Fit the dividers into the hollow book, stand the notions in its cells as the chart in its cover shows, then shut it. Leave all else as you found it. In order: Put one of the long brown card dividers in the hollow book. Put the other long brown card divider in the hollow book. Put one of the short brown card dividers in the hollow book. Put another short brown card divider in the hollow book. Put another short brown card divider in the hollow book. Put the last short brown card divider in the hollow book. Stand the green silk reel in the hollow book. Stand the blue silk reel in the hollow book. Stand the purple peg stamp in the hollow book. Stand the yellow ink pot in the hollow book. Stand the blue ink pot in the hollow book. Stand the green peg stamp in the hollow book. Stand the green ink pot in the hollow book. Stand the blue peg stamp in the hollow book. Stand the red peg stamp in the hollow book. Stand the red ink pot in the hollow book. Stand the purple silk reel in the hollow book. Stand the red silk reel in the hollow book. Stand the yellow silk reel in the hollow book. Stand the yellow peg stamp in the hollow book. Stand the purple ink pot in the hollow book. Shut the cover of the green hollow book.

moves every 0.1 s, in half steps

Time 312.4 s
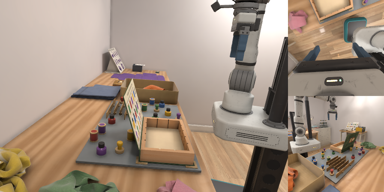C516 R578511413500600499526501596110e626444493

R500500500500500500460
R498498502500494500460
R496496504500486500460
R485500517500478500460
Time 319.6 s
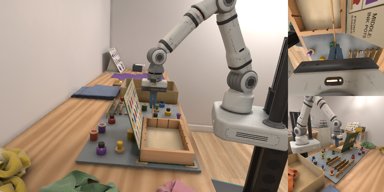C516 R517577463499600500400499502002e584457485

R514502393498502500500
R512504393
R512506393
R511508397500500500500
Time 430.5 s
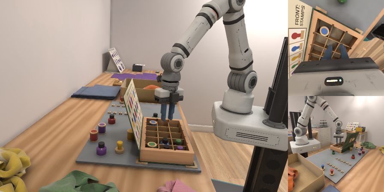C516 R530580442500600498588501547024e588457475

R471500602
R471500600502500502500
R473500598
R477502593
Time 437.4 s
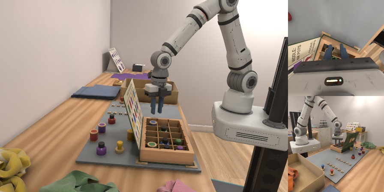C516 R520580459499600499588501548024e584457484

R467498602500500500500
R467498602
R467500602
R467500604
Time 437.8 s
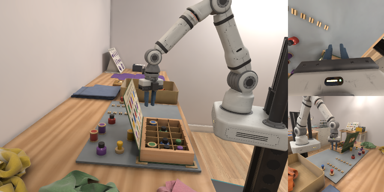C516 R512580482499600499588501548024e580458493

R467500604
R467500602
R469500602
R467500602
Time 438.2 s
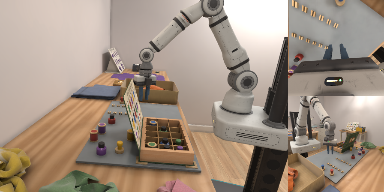C516 R505580504499600499588501548024e576460503

R467500602
R467500600
R471502596
R476506579
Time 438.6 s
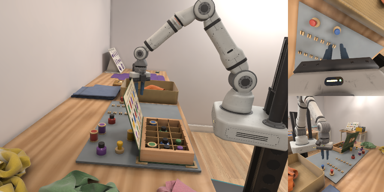C516 R498580525499600499588501548024e571464512

R483512553
R489510529
hold
hold
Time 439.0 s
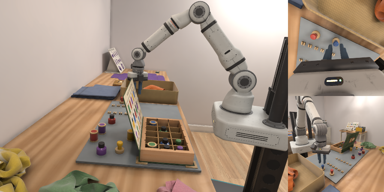C516 R496582533499600499588501548024e569467516

hold
hold
R500508498500502500510
R502516498
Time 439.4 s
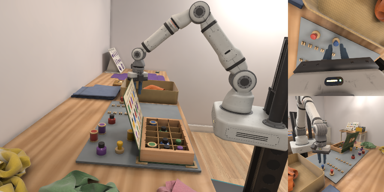C516 R496582533499600500588501548024e568467516

R502526498
R500530498
R500524500
R500514500
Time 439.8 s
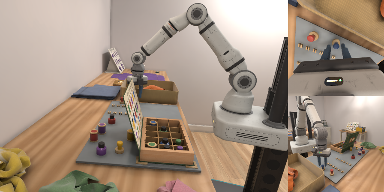C516 R496588533499600500588501547034e566470517

R502506500
hold
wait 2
R500500500500500500466
hold
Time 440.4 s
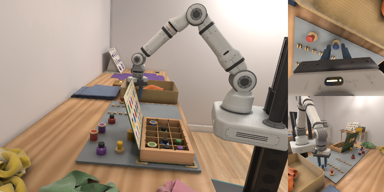C516 R496589533499600500588501547034e566470517

hold
hold
hold
hold
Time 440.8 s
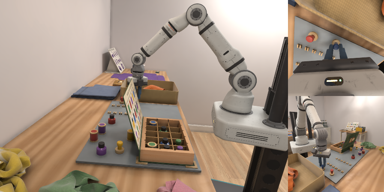C516 R496589533499600500588501547019e565470517

R500486500
R500464500
R502448498
R504444494
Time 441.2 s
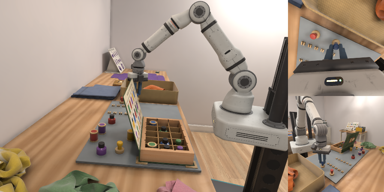C516 R496581532499600500588501547019e569467516

R511454475
R521466445
R532480418
R537486404
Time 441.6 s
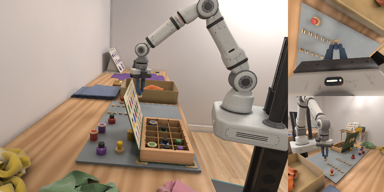C516 R501575519499600500588501547019e575462510

R541492400
R543494398
R545494398
R545494400
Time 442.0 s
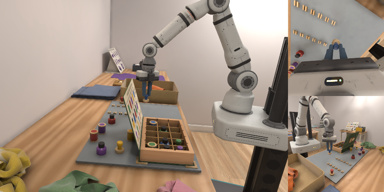C516 R510573497499600500588501547019e582456501

R547496401
R549496401
R549496401
R547496401
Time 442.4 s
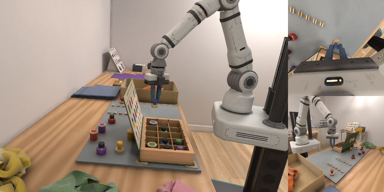C516 R521572476499600500588501547019e590453493

R547498401
R547498399
R547500399
R545502400
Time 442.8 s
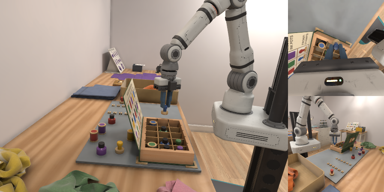C516 R531572455499600500588501547019e595452485

R541504402
R537508404
R530512420500500500500
R521516447
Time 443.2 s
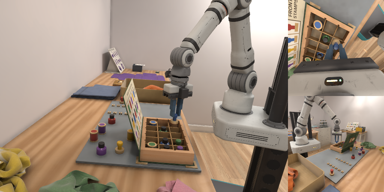C516 R539574436499600500588500547019e596453477

R511514471
hold
hold
hold
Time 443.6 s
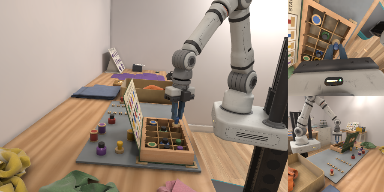C516 R540576434499600499588501547019e595454475

hold
R500510500
R502522500
R500536500500498500500
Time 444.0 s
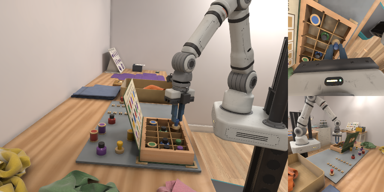C516 R540579434500600500588501547019e594455474

R498542498
R498540500
R500532500
R500520502
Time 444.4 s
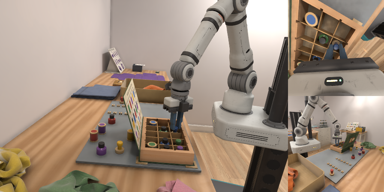C516 R540587434500600500588501548019e590458471

R500510500
R500504500
hold
hold
R500500500500500500510
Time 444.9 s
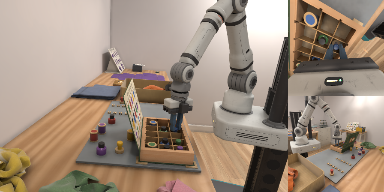C516 R540588434499600499588501548019e589459470

R500500500500500500505
hold
hold
hold
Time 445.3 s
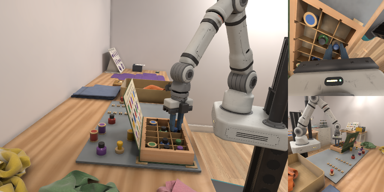C516 R540588434499600499588501548024e589459470

hold
R500490500
R500474502
R489464517
R474468541
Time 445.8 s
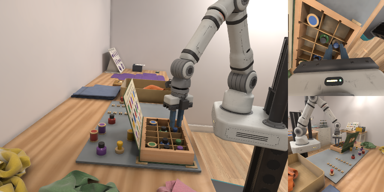C516 R539583435499600499588501548024e591457472

R457480564
R446488581498500500500
R443496589
R441500591
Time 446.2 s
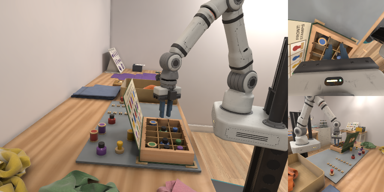C516 R528580451499600498588501548024e588456481

R441500589500500500500
R441500591
R441502591
R439502591
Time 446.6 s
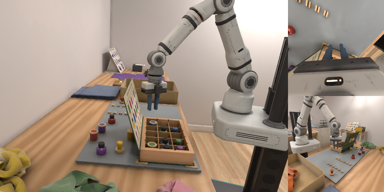C516 R515581471500600498588501548024e581458489

R439500589502500500500
R441500591
R441500591
R441498591
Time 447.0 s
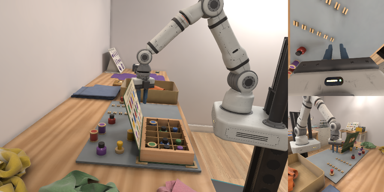C516 R502581490500600498588501548024e573462497

R441498591
R439498591
R439498591
R441498591
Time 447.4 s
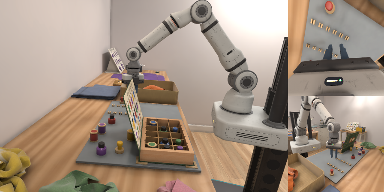C516 R489580510500600498588501548024e565469506

R443498587
R444500585
R454504571
R469510550
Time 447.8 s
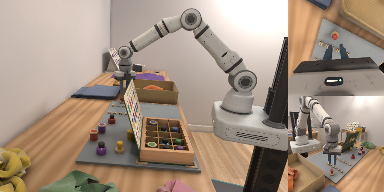C516 R477580528500600499588501548024e558477514

R481508525
R493504510
hold
hold
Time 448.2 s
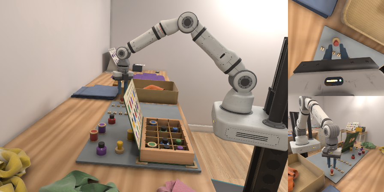C516 R475582531500600499588501548024e556480516

hold
hold
R502506498502502500510
R502516498
R502526498
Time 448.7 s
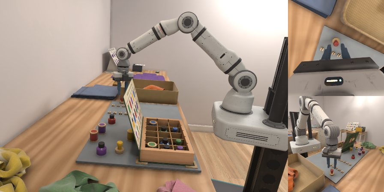C516 R475583531500600500588500547034e555480516

R500530500
R500522500
R500514500
R502506500
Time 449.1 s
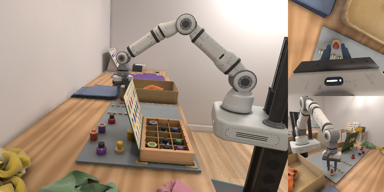C516 R475588531500600500588500547034e554482516

hold
hold
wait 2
R500500500500500502466
hold
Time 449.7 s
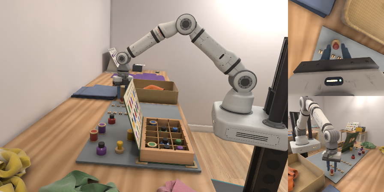C516 R475589531499600500588501547030e554482516

hold
hold
hold
hold
R500488500
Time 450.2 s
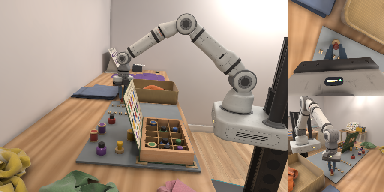C516 R475588531499600500588501547018e554482516

R500466500
R502448498
R504444496
R515452479
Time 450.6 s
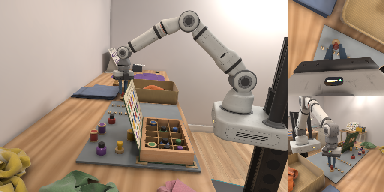C516 R475579531499600500588501547018e557478515

R534466454
R552478431
R562486419
R566492414
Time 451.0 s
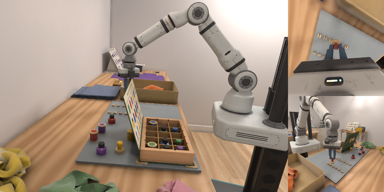C516 R485574518498600500588501547018e566468509

R567494412
R567494412
R567494412
R565494412
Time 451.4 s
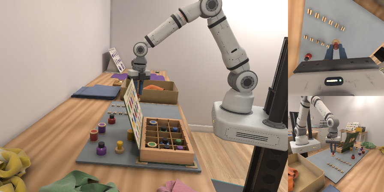C516 R499573499498600500588501547018e576460500

R565494412
R565496412
R567496412
R568496414
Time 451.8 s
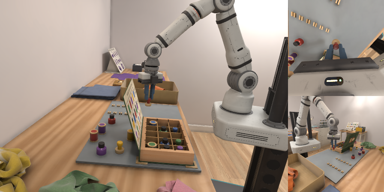C516 R514572480499600500588501547018e586455493

R566496414
R565500412
R565502412
R564506415
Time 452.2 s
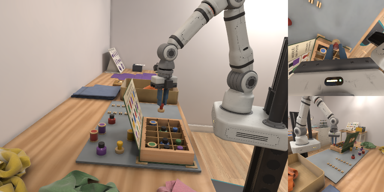C516 R528572461499600500588501547018e594452487

R560508419
R551514433
R536516456
R519514477
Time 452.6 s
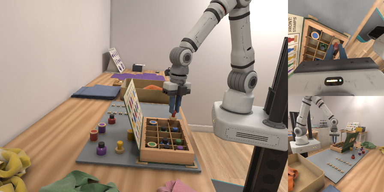C516 R539575447499600500588501547018e598452482

hold
hold
hold
R500500498
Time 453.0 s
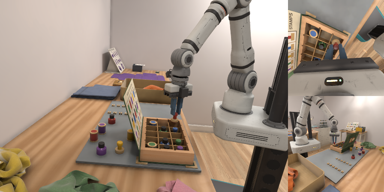C516 R540576446499600499588501547018e598452481

R500502498
R500510500500498500500
R498522500
R498534500
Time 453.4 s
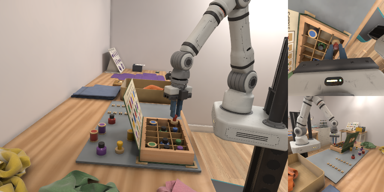C516 R540579446499600499588501548018e596453480

R498542500
R498540500
R500532500
R500520500
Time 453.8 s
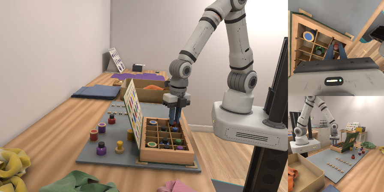C516 R540587446499600499588501548018e591456477

R500510500
R500504500
hold
hold
R500502502500500498510
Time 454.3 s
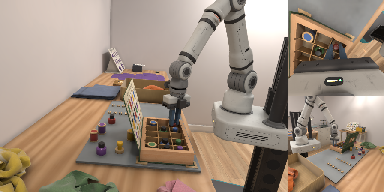C516 R540588446499600499588501548018e590456476

R500502502500500498506
hold
hold
R500488500
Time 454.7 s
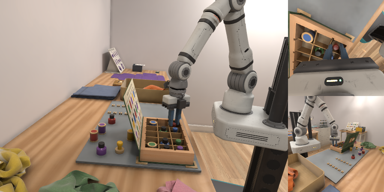C516 R540588446500600499588500548024e589456476

R500470502
R493460516
R480462545498500500500
R462470568
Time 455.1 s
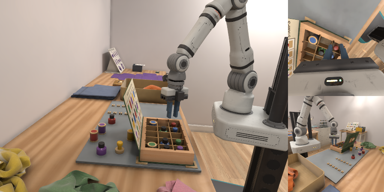C516 R537580452500600498588501548024e593453481

R448478581498500498500
R434482578498500498500
R422484572498502498500
R411484561498502498500
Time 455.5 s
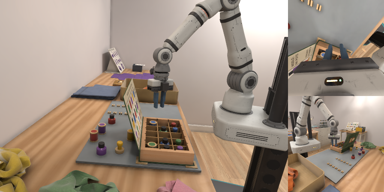C516 R522576468501600496588501547024e588454488

R404486549498500498500
R400488537498500498500
R395488530496500500500
R393490520
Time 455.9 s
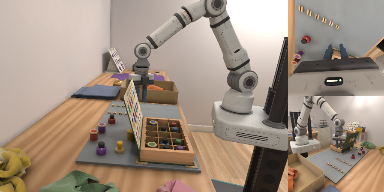C516 R500573476502600494588501547024e576461492

R390494508
R393502490
R400510469502500502500
R415520448504500504500
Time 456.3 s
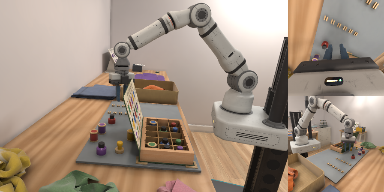C516 R478574472502600495588501547024e561473490

R436528431506500504500
R460532434508500504500
R479532453506500504500
R493522476502500504500
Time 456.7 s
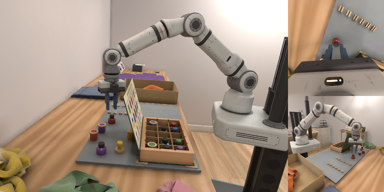C516 R470581460500600499588500548024e553484482

R500510492
R500500498500500502500
hold
hold
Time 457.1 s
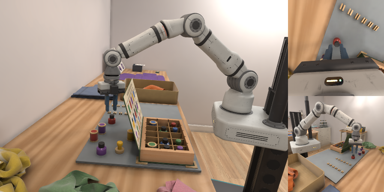C516 R470581460499600499588501548024e553485481

R506508498500500500510
R510516495
R508526498
R502530500
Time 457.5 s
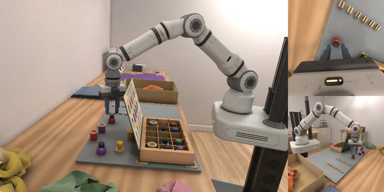C516 R471586459499600499588501548034e553485481

R500524500
R500514500
R500506500
hold
